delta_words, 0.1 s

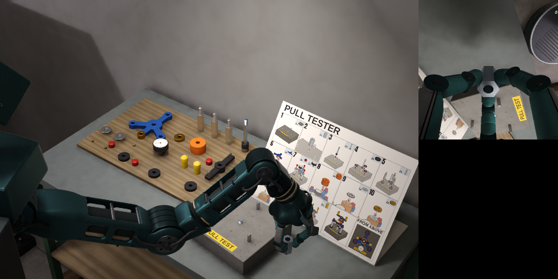R 176 1104 1038, 0 100 0, -100 0 8, 18, tips 0 -17 152, 15 9 151, -15 9 151. Base. Camera 1271, -1 61 79, 100 1 0

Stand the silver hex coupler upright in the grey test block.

R left 19 down 3 away 44 ccw 5 close 15t500521488i474483481m525483482 B500500500
